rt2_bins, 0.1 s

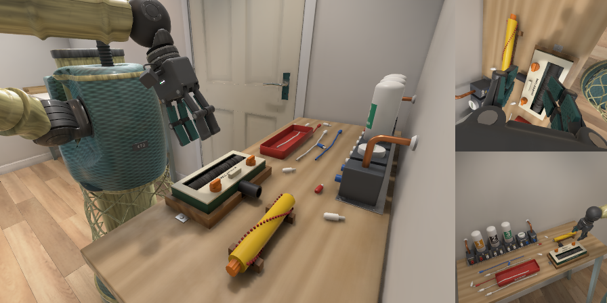R 620 -33 183, 38 13 -92, -91 -11 -39, 60. Camera 984 -297 335, -66 63 -41, 70 71 -3

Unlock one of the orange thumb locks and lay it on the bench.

0 128 128 127 128 128 128 179
